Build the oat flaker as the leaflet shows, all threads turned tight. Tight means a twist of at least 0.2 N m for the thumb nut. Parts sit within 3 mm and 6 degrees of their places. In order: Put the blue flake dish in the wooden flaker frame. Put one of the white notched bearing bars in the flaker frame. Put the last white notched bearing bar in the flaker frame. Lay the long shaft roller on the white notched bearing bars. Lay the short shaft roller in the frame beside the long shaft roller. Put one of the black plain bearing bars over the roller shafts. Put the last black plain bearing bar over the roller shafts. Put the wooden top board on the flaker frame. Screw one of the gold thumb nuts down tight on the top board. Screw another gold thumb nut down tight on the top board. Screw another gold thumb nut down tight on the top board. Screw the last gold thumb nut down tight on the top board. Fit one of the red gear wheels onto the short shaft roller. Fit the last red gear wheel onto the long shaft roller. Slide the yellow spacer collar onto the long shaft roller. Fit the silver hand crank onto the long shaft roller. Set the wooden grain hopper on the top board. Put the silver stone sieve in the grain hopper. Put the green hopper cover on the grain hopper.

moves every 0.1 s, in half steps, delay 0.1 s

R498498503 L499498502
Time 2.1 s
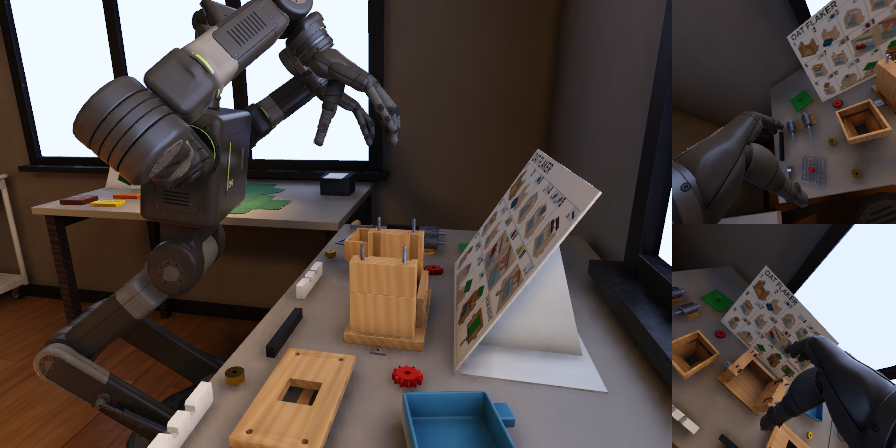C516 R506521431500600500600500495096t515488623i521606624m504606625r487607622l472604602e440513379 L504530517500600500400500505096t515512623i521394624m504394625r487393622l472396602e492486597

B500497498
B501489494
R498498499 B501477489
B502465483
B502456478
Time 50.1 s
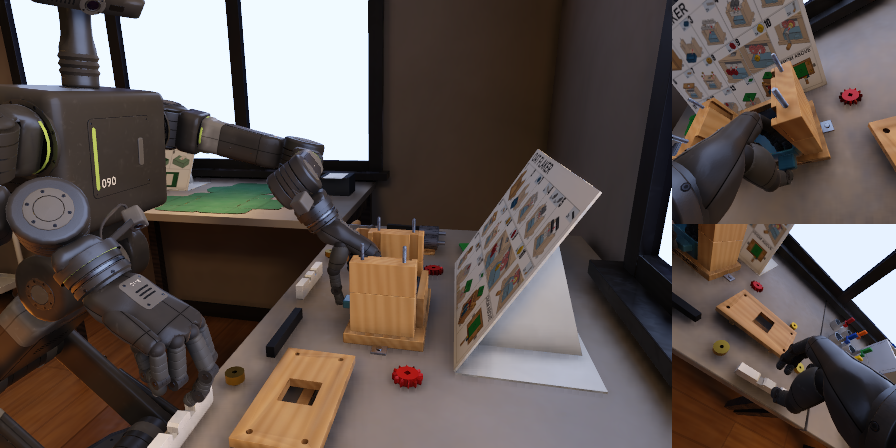C516 R452581354500600500598500479028t515526624i524568625m506568625r490540566l479539560e357520327 L506586419497599485400497500027t506481624i523440623m506437622r490458556l478458551e478539506

Lt508501500i501490502m500492502r500503504l501502506
Lt505498500i501495501m500496501r500502505l500501503
R499502502 L496486502t502497500i500497501r500500504
R498512503500502500500 L496468502r500500504l501501503
R496524502 L495454504t501498500e507472497
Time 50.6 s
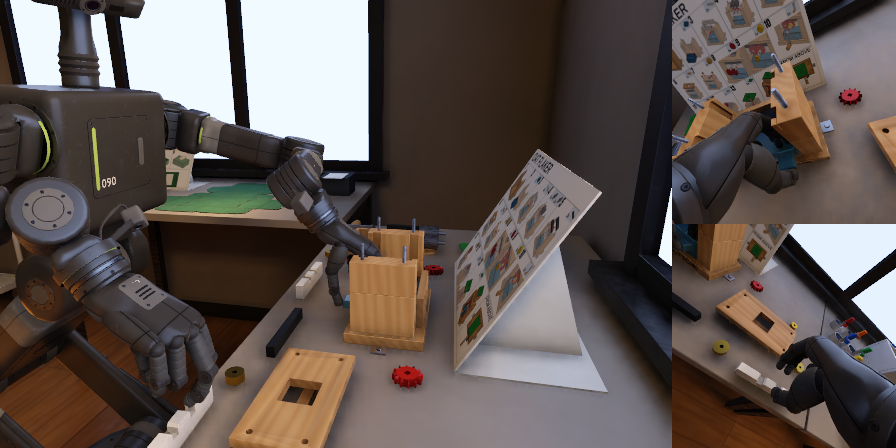C516 R452582354500600500598500478028t515526624i524568625m506568625r490540566l479539560e358521327 L505585419497599484400497500039t514482624i524427625m506427625r490460563l478460556e478538506

R496530502 L493450503i500499500r500500502
R499534502 L495458504l500500502
R499532502
R499526502
R499518502 L499498502
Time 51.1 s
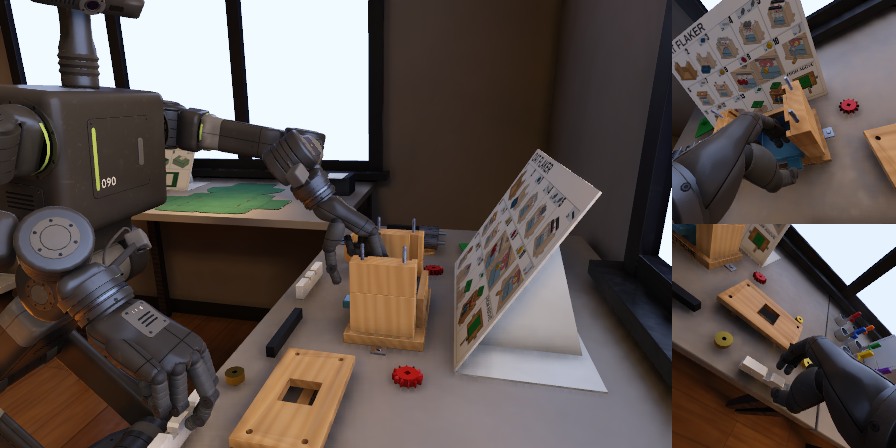C516 R452590354500600500598500478028t515526624i524568625m506568625r490540566l479539560e359522326 L505576419497599484400497500039t515480624i523426625m506427625r490460566l479461560e479533506

R501510503
hold
hold
hold
Rt500505500i500496500m500495500 Lt500495500i500505500m500504500
hold
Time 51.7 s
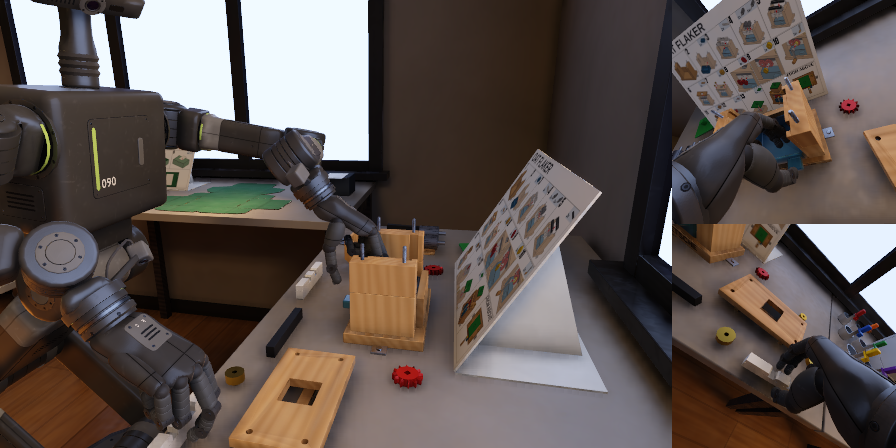C516 R452592354500600500598500478026t515526624i524567625m506567625r490540566l479539560e359523326 L505576419497599484400497500037t515479624i523427625m506427625r490460566l479461560e479533506

Rt500505500m500495500 Li500505500m500504500
Rt500504500i500496500m500495500 Lt500497500i500502500m500501500l500500499
Rt500503500m500495500 Lt501492498i500504499m500504499r500500498l500500498
Rt500504500i500496500m500495500 Lt500499500i500501500m500500501r500500501l501500500
R498498503t500504500i500496500m500494500 Ll500500501
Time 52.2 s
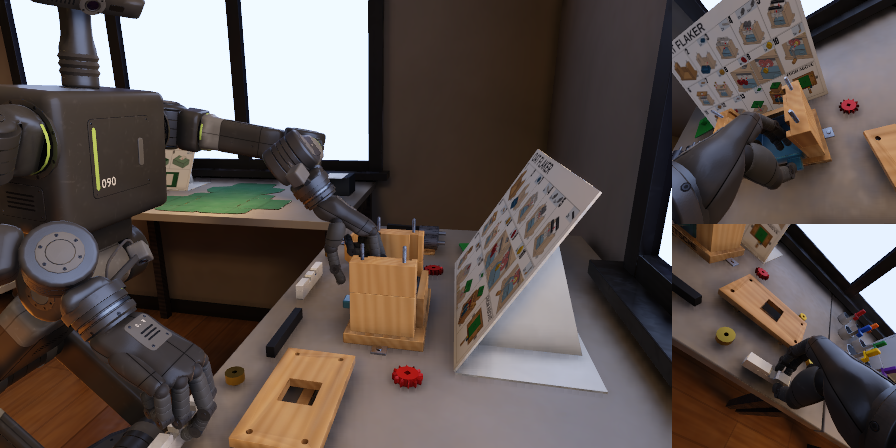C516 R452592354500600500597500478013t515532624i524561625m506560626r490540566l479539560e359523326 L505576419497599484400497500023t515471623i523433625m506433625r490460565l479461559e479533506

Rt500499500i500496500m500500499 Li500498500m500499501
Ri499496500 Li500499500
Rt500506498i499499499m500496498
R499498502t501515496i499497499m500492498r500500498l500500498
Rt502521493i499494497m500490496r500500497
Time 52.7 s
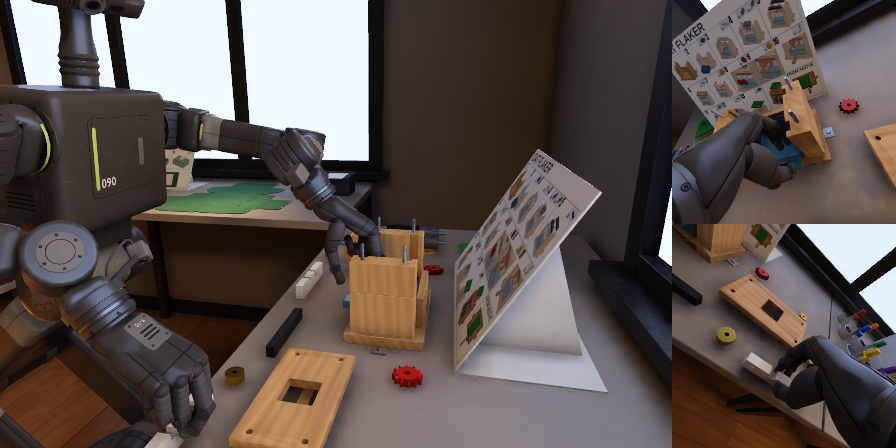C516 R452592354500600500597500478011t515533624i524559625m506558625r490540565l479539559e359523326 L505576419497599484400497500027t515474624i523432625m506432626r490460566l478461560e479533506

R499494502t502520493i499493497l501500497 L493496507
R499486502m499489495r500500497l501501497 L481492516
R501468503r500500497 L464488531503502499500
R504450508l500500498 L444486549503506499500
R515434517t501518494r499500497l500500498 L433490565506508499500e502496553
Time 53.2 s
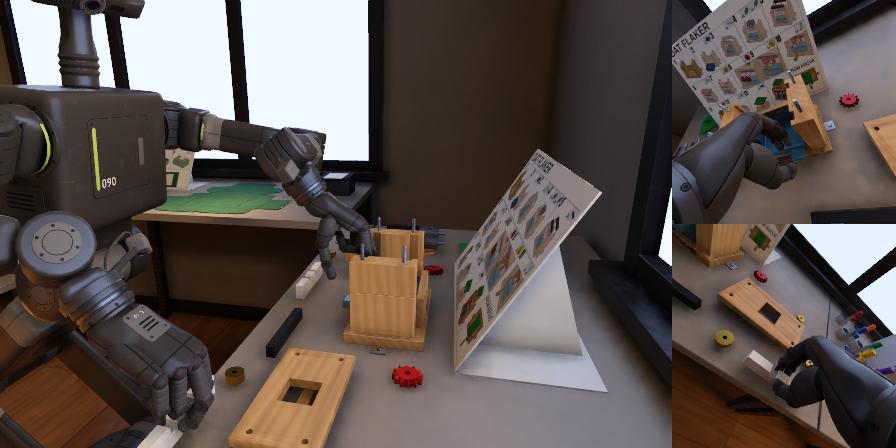C516 R452587354500600500597500478009t516534624i524559625m506558625r491540561l479540555e359522326 L498575425497599486400498501027t515474624i523432625m506432626r490460566l478461560e480534511

R530424530 L434498578507512497500e501496562
R547416545r500501497l500501498 L442506587509516497500e499498572
R558414557498502499500e588504495 L456514596511518498500e494502583
R567414566 L471518599513520499500e486498590
R569418572497502501500r499501498l500501498 L482522597513522499500e481496594
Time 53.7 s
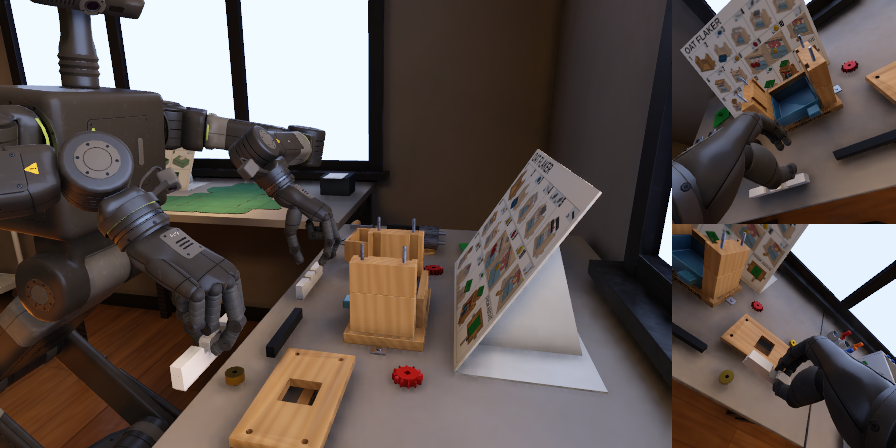C516 R465567366501600499597499477009t516534624i524559625m506557625r490541557l479541553e376522326 L485577447499600494401500515027t515474624i523432625m506432626r490460566l478461560e478533531

R571426576 L491520579511518498500e480496578
R572432579 L497520554508514498500e484500555
R575436578497500501500r500502499 L501512527504508498500e490500529
R576442580 L499506512
R580446582498502499500
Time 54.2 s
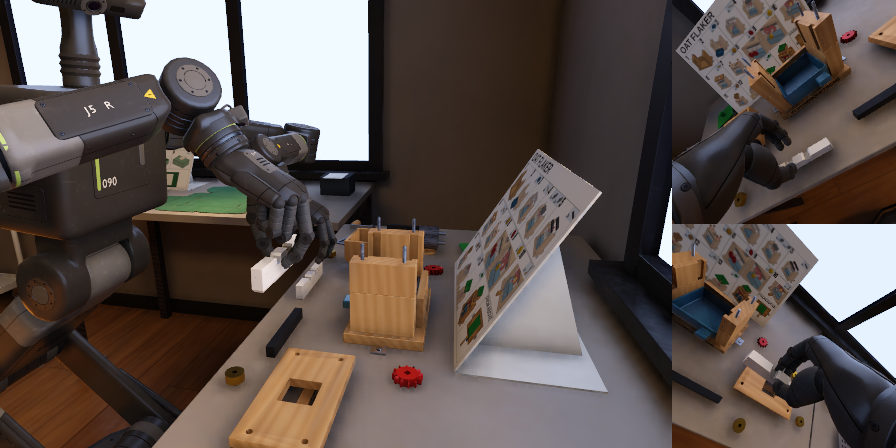C516 R484550386499600498597500476009t516534624i524559625m506557625r490543556l478542551e409518335 L484581459500600500403500526027t515474624i523432625m506432626r490460566l478461560e475533544

R580454582498502499500
R586460584496502499500
R588468583
R591482583e583474591
R595494578498502499500
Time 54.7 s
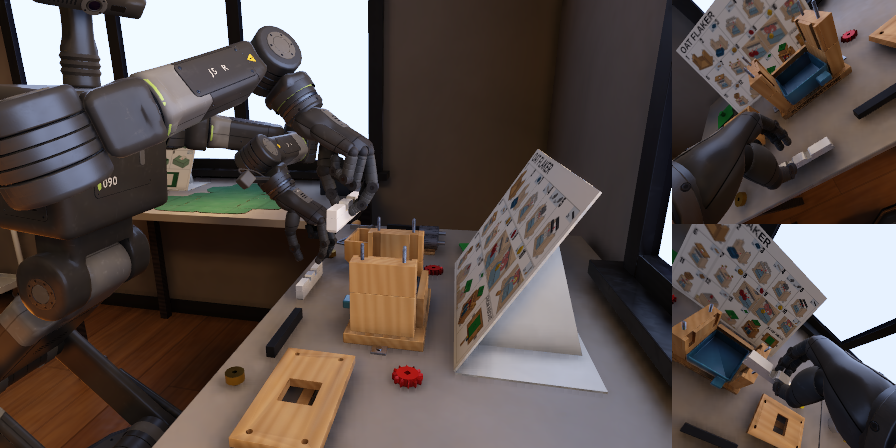C516 R507541407498600496597501475009t516534624i524559625m506557625r490543555l478541551e434512356 L484581459500600500403500525027t515474624i523432625m506432626r490460566l478461560e475533544

R593514569497502498500
R587536560
R574554544
R552562526499500497500
R531556512i499493498m499488494
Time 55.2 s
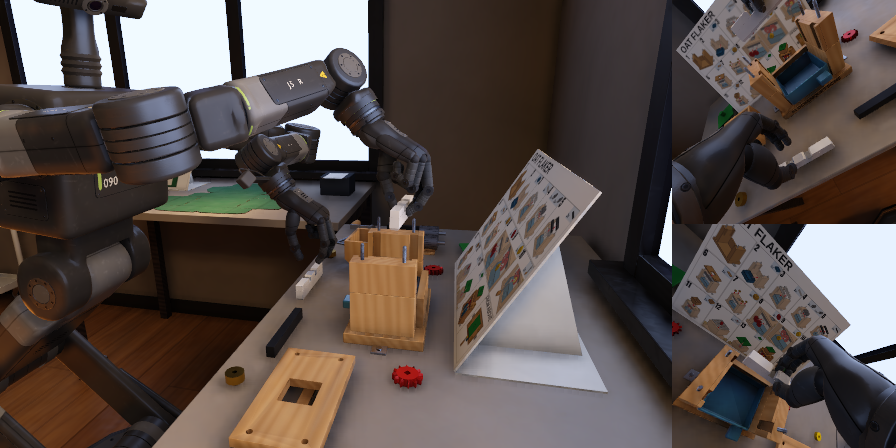C516 R527551422498600494597500474009t516534624i524559625m506557625r490543555l478541551e447515377 L484581460500600500403500525027t515474624i523432625m506432626r490460566l478461560e475533544

R513536502
R503518499
R498506499
R497500498500500500500
hold
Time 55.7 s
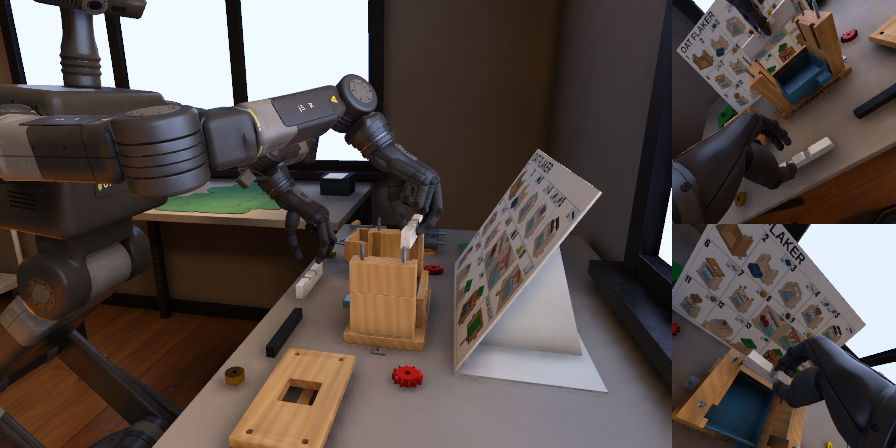C516 R529556422499600494597500474009t516534624i524559625m506557625r490543555l478541551e447518379 L484581460500600500403500525027t515474624i523432625m506432626r490460566l478461560e475533544

hold
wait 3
R495498497 L497496498
hold
hold
hold
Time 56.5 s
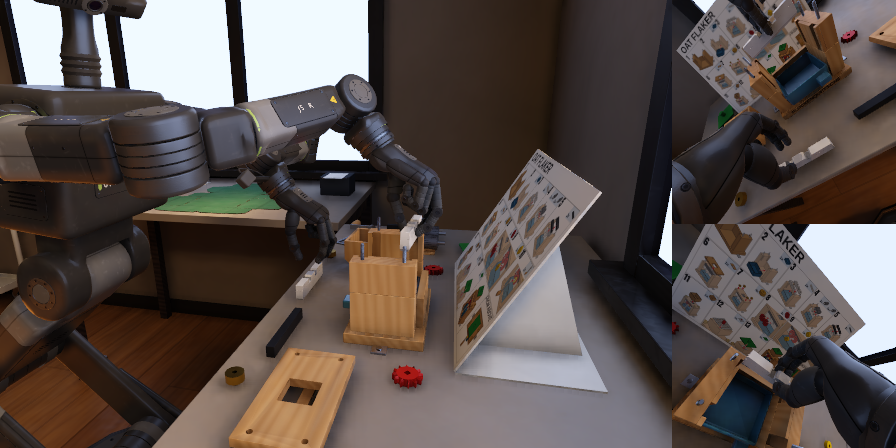C516 R529556422499600494597500474009t516534624i524559625m506557625r490543555l478541551e447518378 L484581459500600500403500525027t515474624i523432625m506432626r490460566l478461560e475533544

R497498501500496500500
R497500501498492499500
R496502502498492499500
R496504499498492499500
R497508501
R498510499
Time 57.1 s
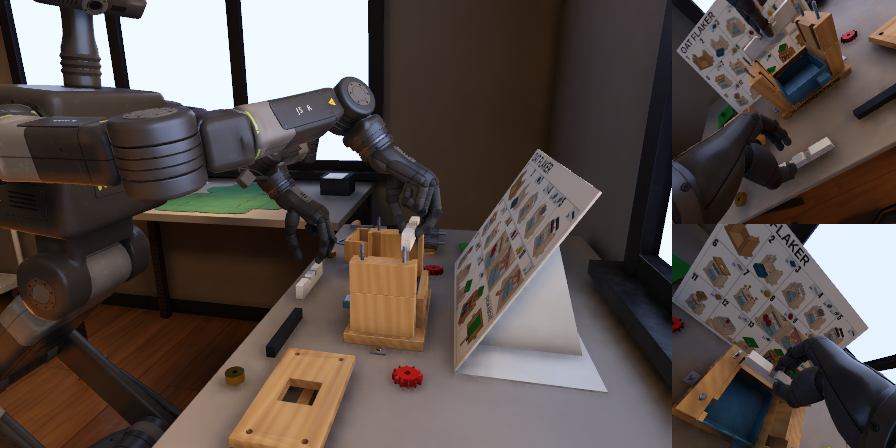C516 R529558422500600493598499480009t516534624i524559625m506557625r490543555l478541551e446519377 L484581459500600500403500525027t515474624i523432625m506432626r490460566l478461560e475533544

R499508502
R499504502
R498502503503498499500
R497500501504500498500t500518494i498494498e497498493
R497502498507500497500
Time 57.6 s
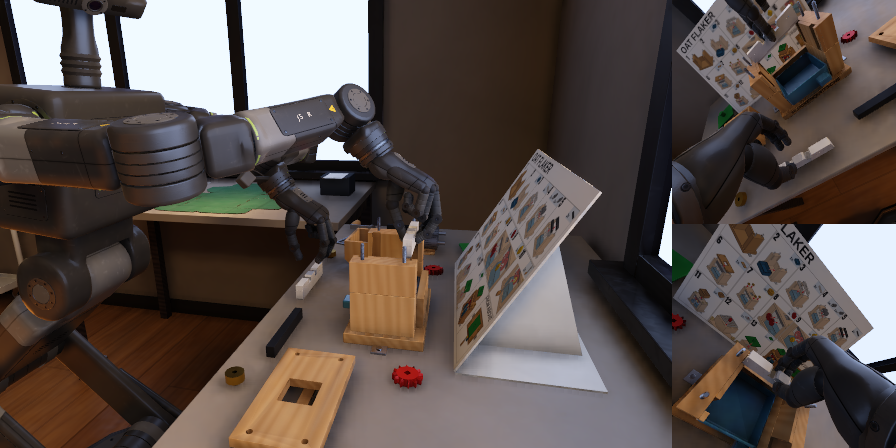C516 R529560423500600494598499481009t516534624i524559625m506557625r490543555l478541551e446520376 L484581459500600500403500525027t515474624i523432625m506432626r490460566l478461560e475533544

R496504495509500497500
R496506495508500498500
R498506496
R497512501
R497518501
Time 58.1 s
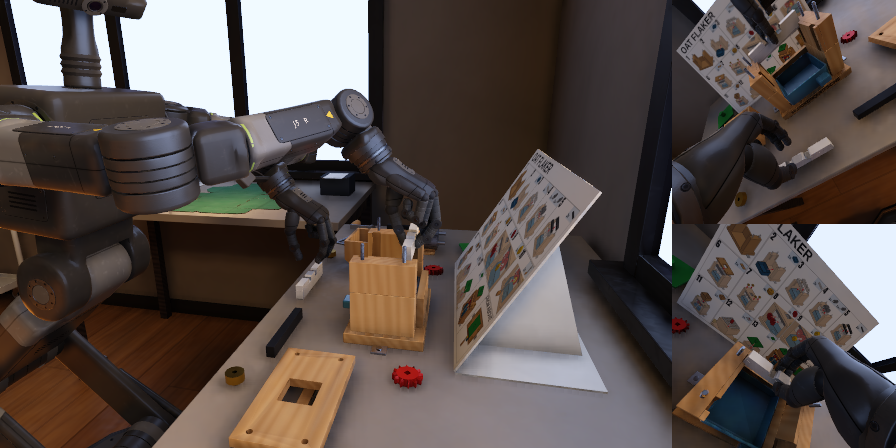C516 R529562422501600499598499480009t515534624i523559625m506557625r490543555l478541551e445522374 L484581459500600500403500525027t515474624i523432625m506432626r490460566l478461560e475533544

R497522501
R498524499
R498528499
R498526499
R497520498m499487493
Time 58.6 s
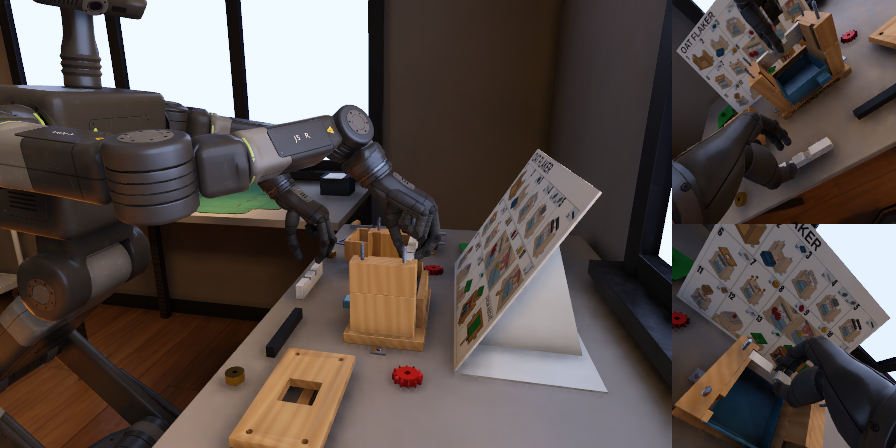C516 R529569422501600499598499480009t515534624i523559625m506557625r490543555l478541551e445526374 L484581459500600500403500525027t515474624i523432625m506432626r490460566l478461560e475533544

R497514498
hold
hold
R497498501
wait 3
Rt500513496i500496499m499490495
Rt500505499i500499500m500497499
Rt500499500i500501500m500501500
Rt500499500i500501500
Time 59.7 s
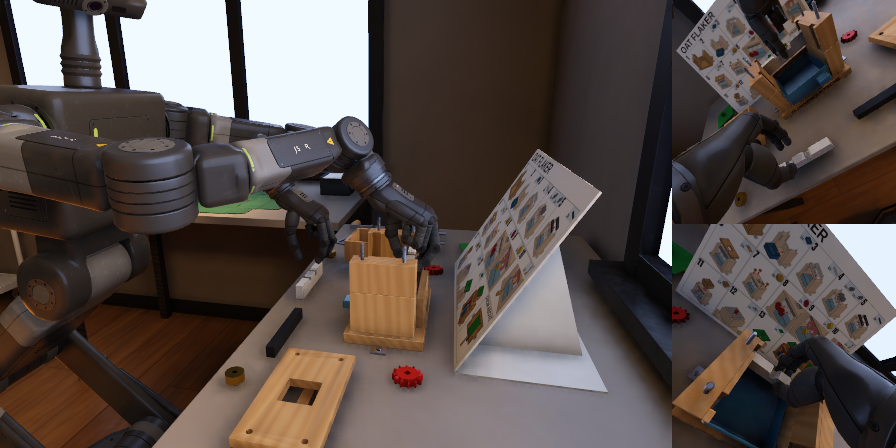C516 R529571422501600499598499480012t515533625i523560625m506559625r490543555l478541551e445527374 L484581459500600500403500525027t515474624i523432625m506432626r490460566l478461560e475533544

Rt500498500i500502500m500502500
Rt500498500i500503500m500502500
R498498499t500495500i500506500m500507500r500499501l500499501
Rt500495500m500508500r500499502
Ri500504500m500506500r500498506l501498505
Rr500499504l501499504
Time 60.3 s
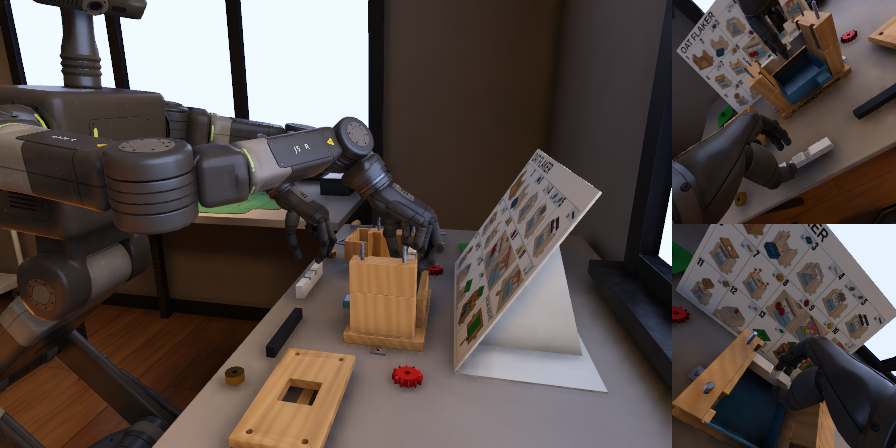C516 R529572422501600499598499480025t515527625i524566625m506567625r490542558l478540553e445527374 L484581459500600500403500525027t515474624i523432625m506432626r490460566l478461560e475533544

Rr500498507
Rr500499505l500500502
R498496499r500499505 L498500499
R498484499r500500502l500500502 L498508499
R498468499 L496518499500502500500
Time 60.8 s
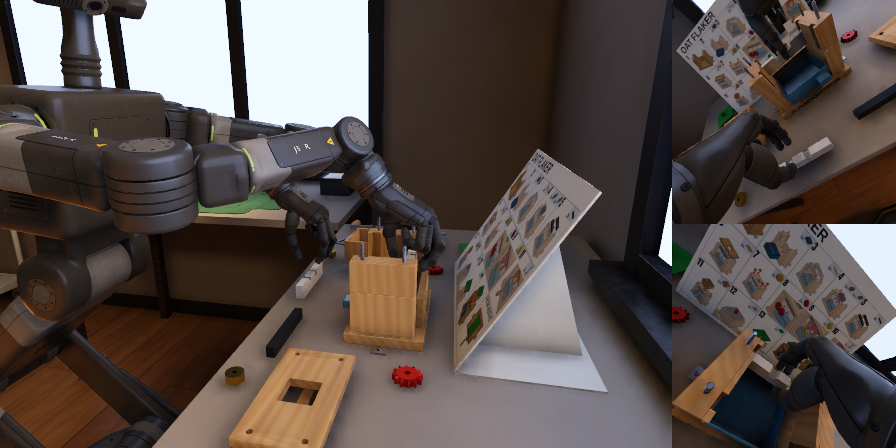C516 R529571422501600499598499480026t515526625i524567625m506567625r490540566l478539557e445527374 L484582459500600500403500525027t515474624i523432625m506432626r490460566l478461560e475533544

R497460501l500500502 L496528499
R497464501 L497534501
R497476501 L498536499
Rl501500501e500490500 L498530499
L497522501
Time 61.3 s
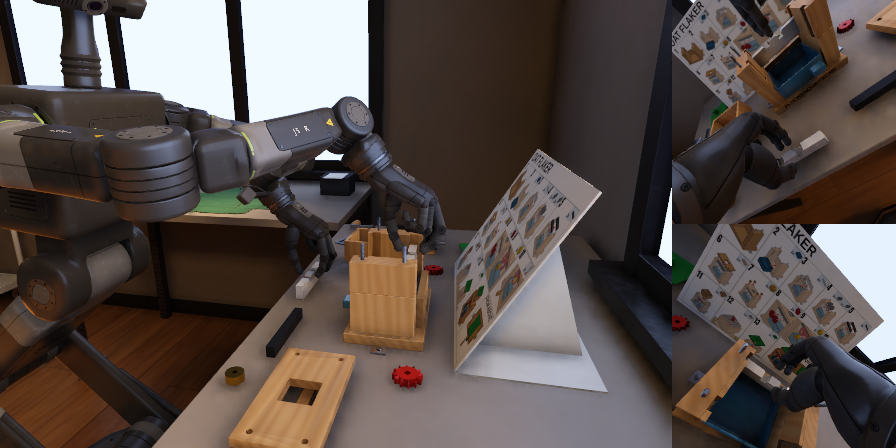C516 R529564422501600499598499480026t515526625i524567625m506567625r490540566l478539559e445523374 L484590459500600500403500526027t515474624i523432625m506432626r490460566l478461560e473538544

L498514499
L498508499
L498502499
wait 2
Lt500495500i500505500m500506500
hold
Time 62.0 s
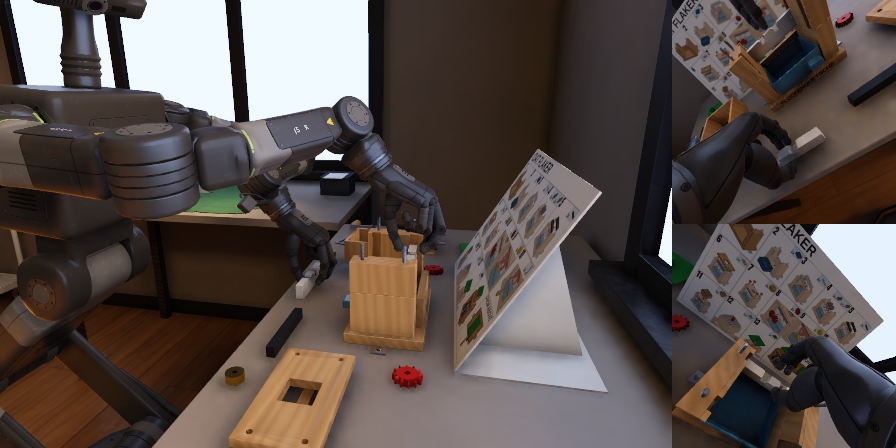C516 R529564422501600499598499480026t515526625i524567625m506567625r490540566l479539559e445523374 L484593459500600500403500526027t515474624i523432625m506432626r490460566l478461560e473539544

Li500505500m500506500
Lt500496500i500505500m500506500
Lt500497500i500505500m500506500
Lt500496500i500505500m500506499
Lt500501500i500505500m500501499
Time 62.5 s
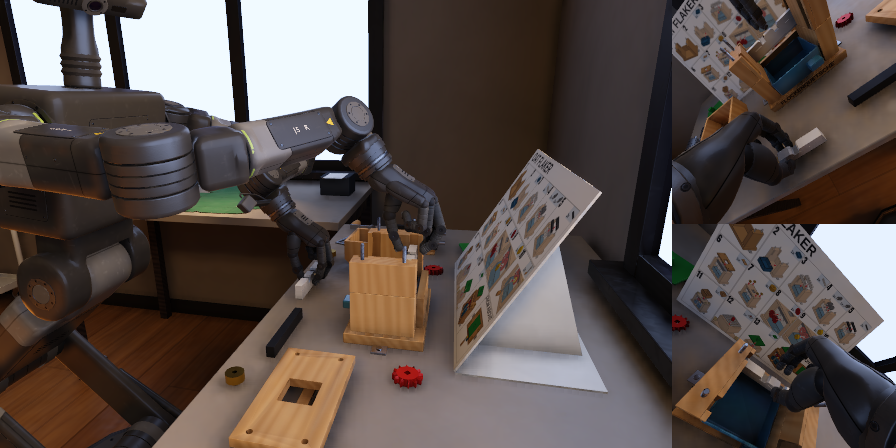C516 R529564422501600499598499480026t515526625i524567625m506567625r490540566l479539559e445523374 L484593459500600500403500526012t515468624i524440625m506441626r490460566l478461560e473539544

Li500505500
Lt500494499i500502499m500504499r500500499l501500499
Lt501486496i499504498m499507498r500500497l501500498
Lt502479493i498506497m499509496l501500497
Lt502480493i498508497m499509496r500500497
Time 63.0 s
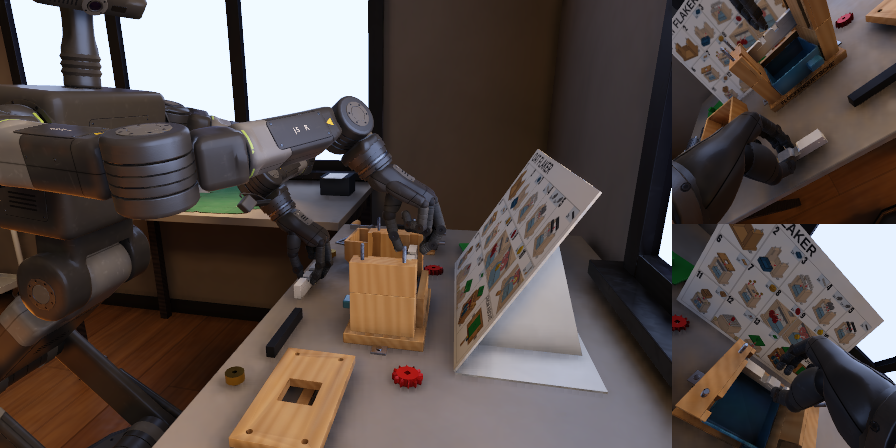C516 R529564422501600499598499480026t515526625i524567625m506567625r490540566l479539559e445523374 L484593459500600500403500526009t515467624i524443625m506443626r490460565l479461559e473539544

R498490496 L497494501m500510496r500500497l501500497
R497476491501498498500 L497486501i499509497
R493454475501494498500 L498472499m499510495r500500497l500500498
R486434461500490500500 L499456494m499510495r499500497l500500498e509472494
R477422442500484500500 L499440484
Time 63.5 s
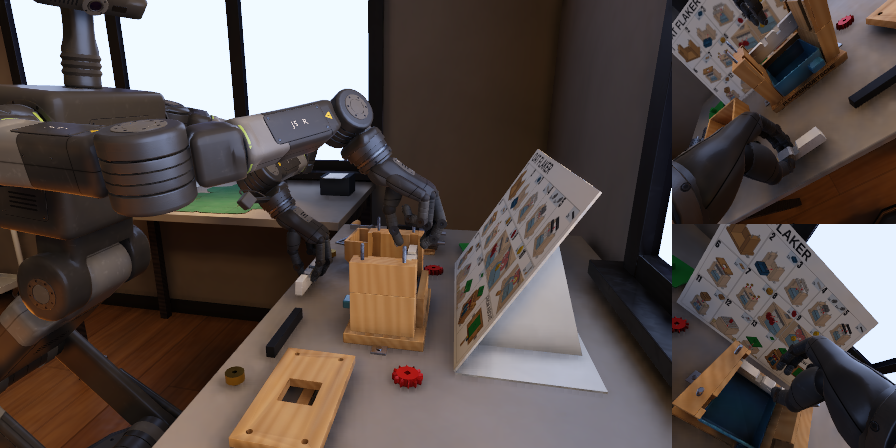C516 R528558419502600499599498483026t515526625i524567625m506567625r490540566l479539559e443519370 L484589459500600500403500526008t515467624i524443625m506443626r491460561l479461555e474537544

R467428428502480501500 L498426472r500499497l500499498
R456440416502478501500 L502418455
R449450409502476501500e441484423 L510412439
R444464408500476500500 L522416430497500501500r499499498l500499499
R442472404499478502500 L537418429e517454436
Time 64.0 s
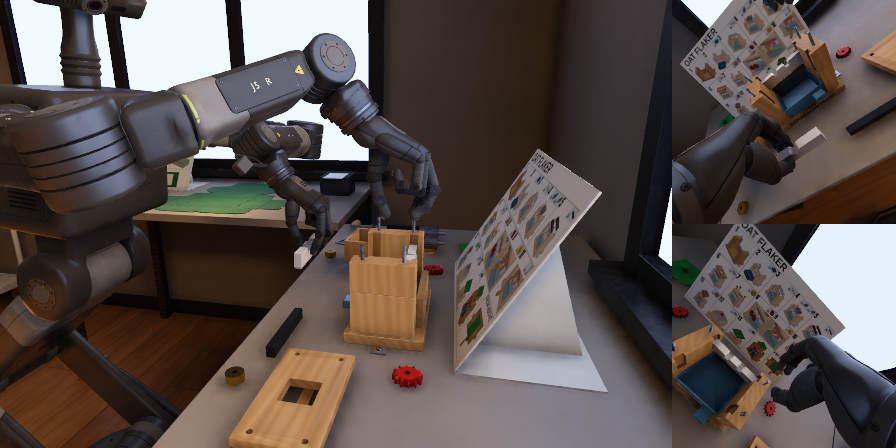C516 R519542399501600500600499502026t515526625i524567625m506567625r490540566l479539559e430515351 L485570449500600500403500526008t515467624i524443625m507443626r490459557l479460552e479527531

R440484407501478503500 L552426432496500502500e512456440
R438488406502476501500 L566430433494500501500r500498499l500499499e508462447
R439500409502476501500 L573446441e504474452
R442510416499478502500 L579462450496500499500e502482458
R452518433499482502500 L573486461496500499500
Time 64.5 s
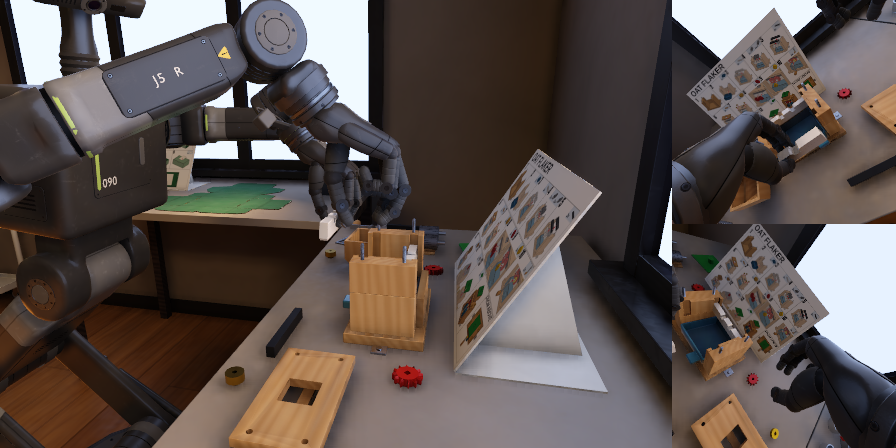C516 R503540375501600501597499522026t515526625i524567625m506567625r490540566l479539559e411518336 L501553431498600497404499526008t515467624i524443625m507443626r490457556l478458551e481518517

R466516454500488500500 L559508475496498499500
R479510478 L536522491
R490504493499498502500 L517522500
L503514502
hold
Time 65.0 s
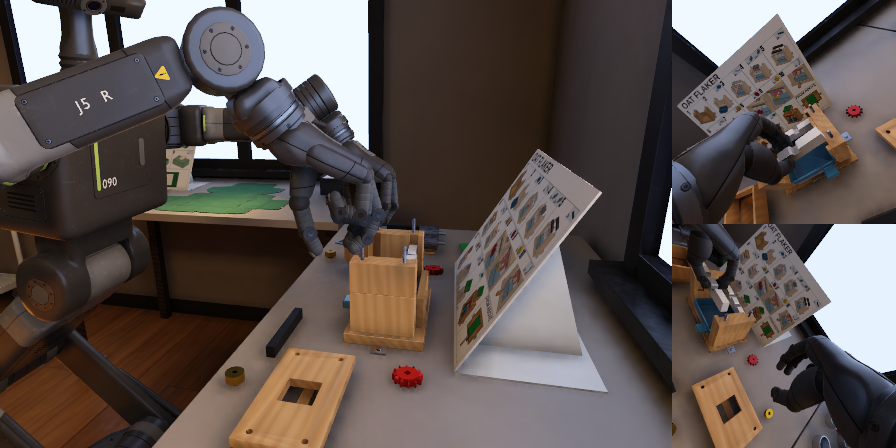C516 R497543366500600500595500530026t515526625i524567625m506567625r490540566l479539559e405520333 L512556426498600495403500526008t515467624i524443625m507443626r490457556l478458551e481521514

hold
hold
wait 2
R499496504 L499498504
R501496506 L500496507
hold
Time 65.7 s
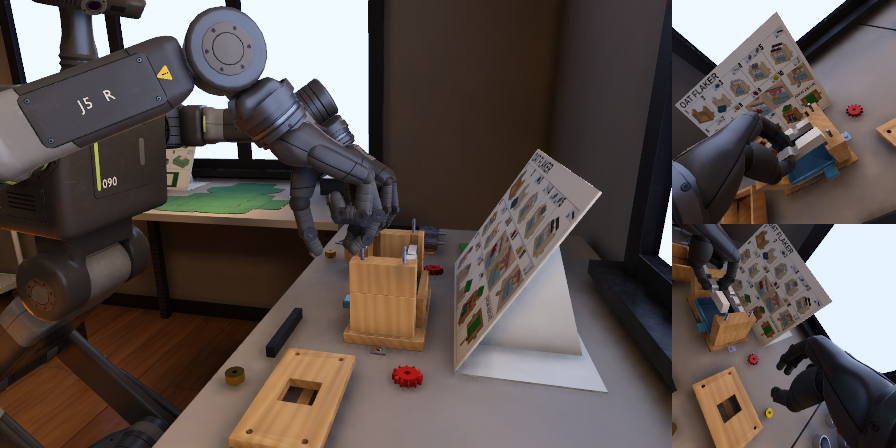C516 R497543366500600500595500530026t515526625i524567625m506567625r490540566l479539559e405520333 L512557426498600495403500525008t515467624i524443625m507443626r490457556l478458551e481521514

R498498503
Lt501482494m499511495
hold
L499498502
L499502502499504494500
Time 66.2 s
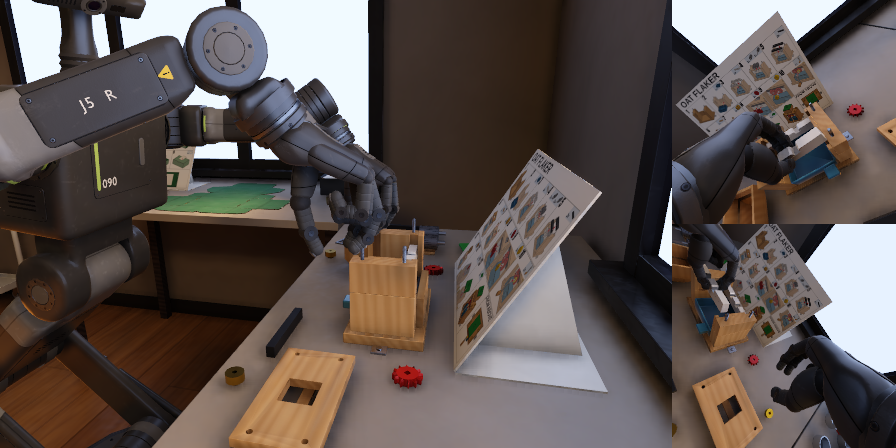C516 R497543366500600500595500530026t515526625i524567625m506567625r490540566l479539559e405520333 L512556427498600495403500525008t515467624i524443625m507443626r490457556l478458551e481521514

L500506500497506491500
L499510502498506492500
L501512503
L499510504500500500500
L499504504
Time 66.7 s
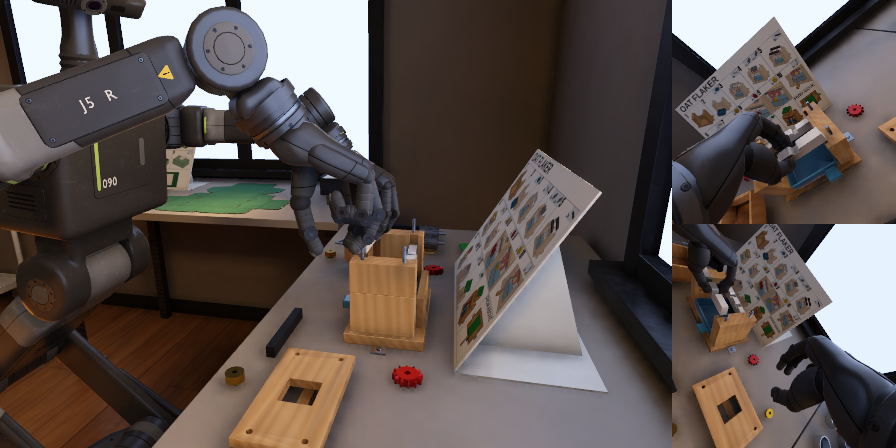C516 R497543366500600500595500530026t515526625i524567625m506567625r490540566l479539559e405520333 L513559426503600494404505529008t515467624i524443625m507443626r490457556l478458551e481523516

L499500504
L499500504503500499500
L499502502507500497500
L498504499511500495500
L497506498
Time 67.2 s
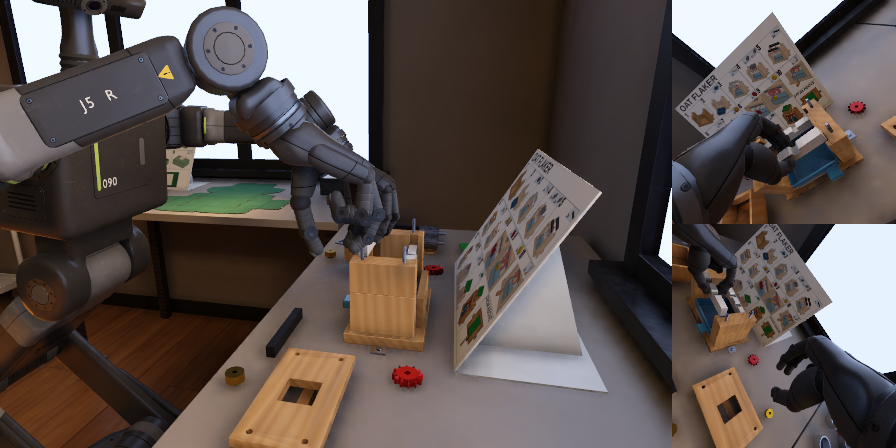C516 R497543366500600500595500530026t515526625i524567625m506567625r490540566l479539559e405520333 L513561427504600498404505529008t515467624i524443625m507444626r490457556l478458551e481522514

L497506501503500499500
L498512503
L498518503
L499522502
L499524502i498508497m499511494e498508499
